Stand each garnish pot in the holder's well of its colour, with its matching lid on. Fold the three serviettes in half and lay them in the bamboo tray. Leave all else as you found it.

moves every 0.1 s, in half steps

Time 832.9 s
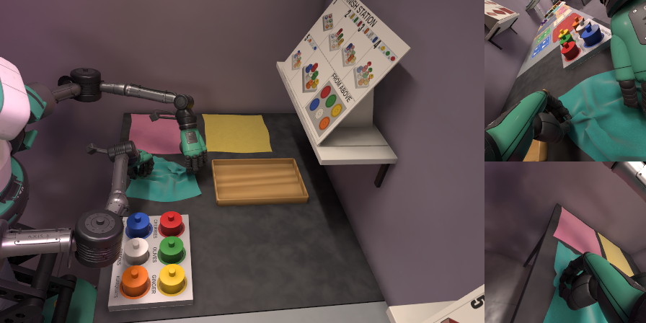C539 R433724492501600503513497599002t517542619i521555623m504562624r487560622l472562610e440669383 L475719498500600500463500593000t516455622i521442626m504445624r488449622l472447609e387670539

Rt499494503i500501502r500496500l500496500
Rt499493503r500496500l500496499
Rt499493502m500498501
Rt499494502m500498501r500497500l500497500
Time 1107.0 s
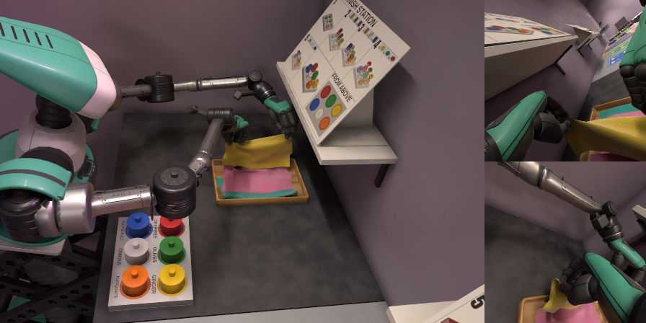C539 R508699519506599513539486591000t515547621i520558625m504559624r487555622l472557609e477655407 L553692520535583456448556565000t514455622i521444626m504444624r487448622l473446609e445672548

R497498521 L498498511
R498500520 L498498511
R499502513 L499500509
R499506506 L500506504502500501500
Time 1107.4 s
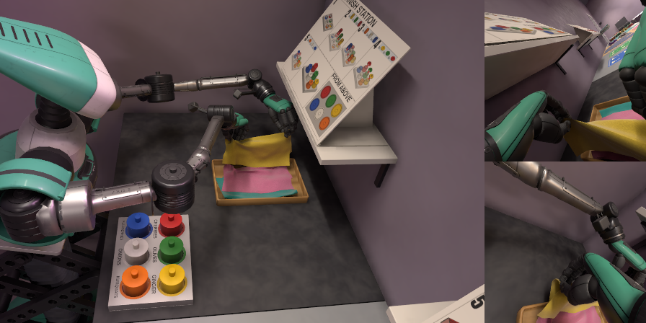C539 R508700522505599513539486591000t515547621i520558625m504559624r487555622l472557609e475655412 L553692522535583456448556565000t514455622i521444626m504444624r487448622l473446609e445672548

R499510502 L500510500
L500508500502500501500
hold
hold
R498500499
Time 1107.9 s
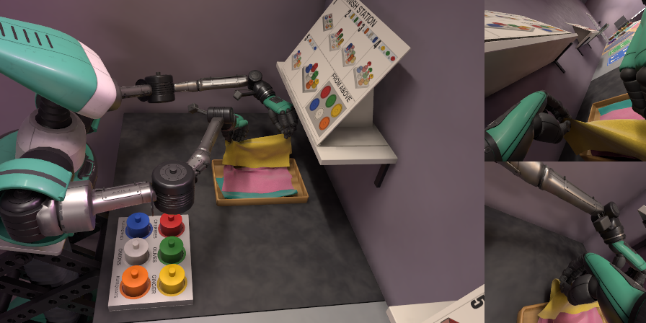C539 R508701522506599513539486591000t515547621i520558625m504559624r487555622l472557609e475656412 L553693522534584457448555565000t514455622i521444626m504444624r487448622l473446609e445672547

hold
L499498497
R499498490 L502498489
R501498479 L501498482
R503498472 L503496476
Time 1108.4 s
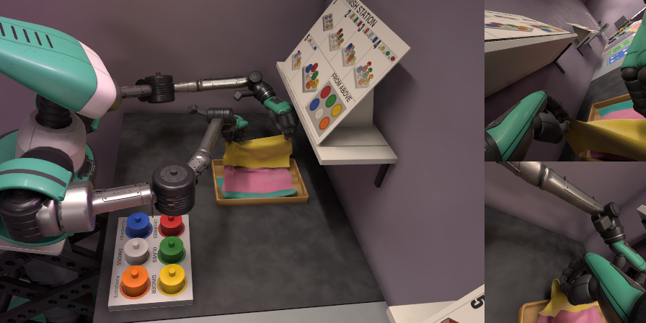C539 R508701520506599513539486591000t515547621i520558625m504559624r487555622l472557609e476656410 L554693520534584457448555565000t514455622i521444626m504444624r487448622l473446609e445673547

R503498472 L503496476e498496503
R502498473 L503498476
R500500472 L503498479
R502500473 L503500476
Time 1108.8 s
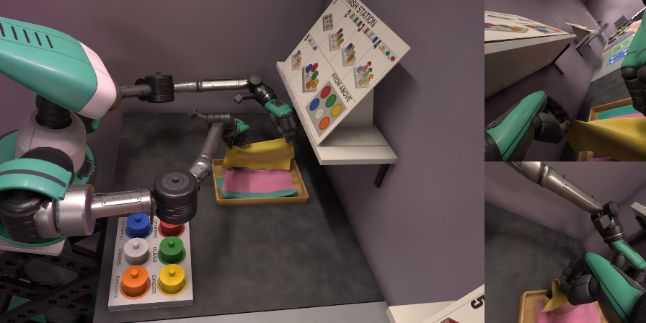C539 R508701515506599513539486591000t515547621i520558625m504559624r487555622l472557609e478655404 L554693516534584457448555565000t514455622i521444626m504444624r487448622l473446609e445673548

R502500473 L504498474
R502500473t502510496 L503500476
R503500472 L503500476502500501500
R502500473 L502500473
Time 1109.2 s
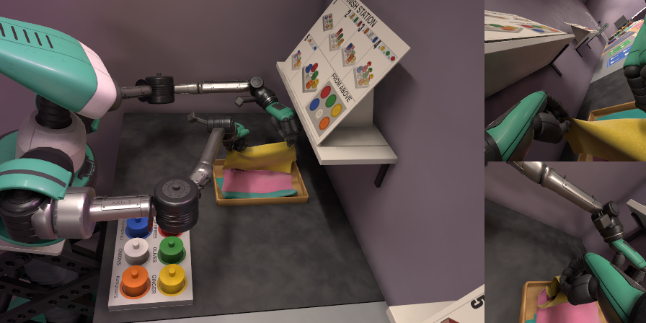C539 R509701509506599513539486591000t515547621i520558625m504558624r487555622l472557609e479655398 L555693510534584458447554566000t514455622i521444626m504444624r487448622l473446609e445673547

R502502473i500490497 L504500474502498501500
R502504473 L502502473
R502506473t502511495 L502502473502498501500
R502506473i500489496m501497499r500499500l501499500 L502502473503498502500
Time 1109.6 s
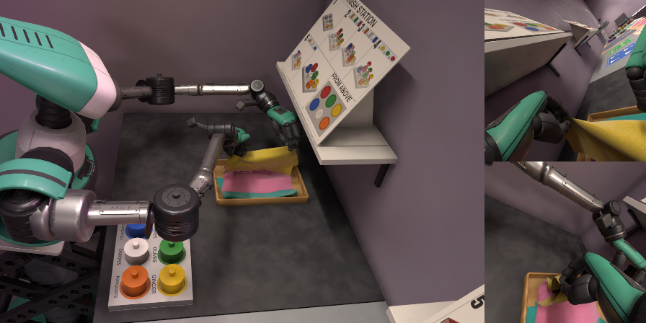C539 R509702503506599513539486591000t516547621i521557625m504558624r487555622l472557609e479656392 L555693505534585459446553565000t514455622i521444626m504444624r487448622l473446609e445674547

R504506474 L503502476
R501504482 L502500485
hold
L500500500
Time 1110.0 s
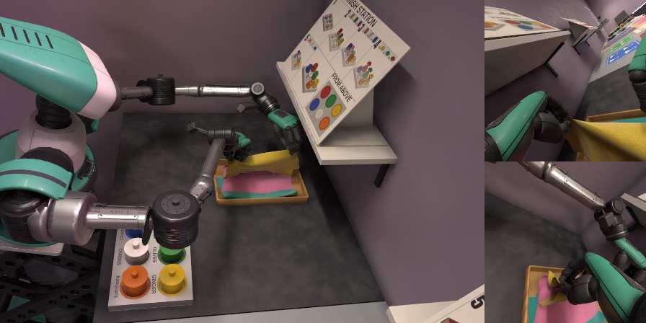C539 R510703500506599513539486591000t516547621i522557625m504558624r487554622l473556609e480656389 L556694502533586460446552566000t514455622i521444626m504444624r487448621l473446609e446673546

hold
hold
R500498500
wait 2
R500482504501502498500 L498490508497500498500
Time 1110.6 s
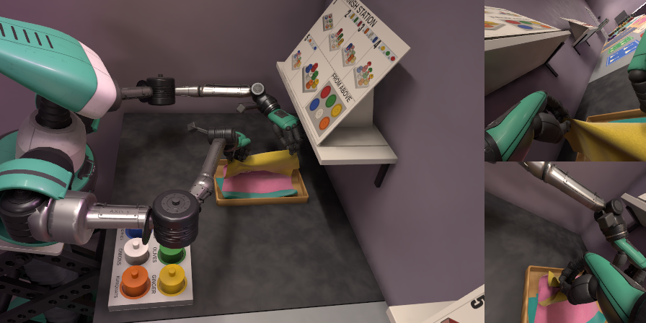C539 R510703500505599513539486591000t516547621i522557625m504558624r487554622l473556609e480656389 L556694502533585460446552566000t514455622i521444626m504444624r487448621l473446609e446674546

R502466508503504499500 L496480514494502494500
R502458513503504499500 L494478522492502493500
R500464516503504499500 L494482525493502496500
R499468521504504498500 L495484527495502497500
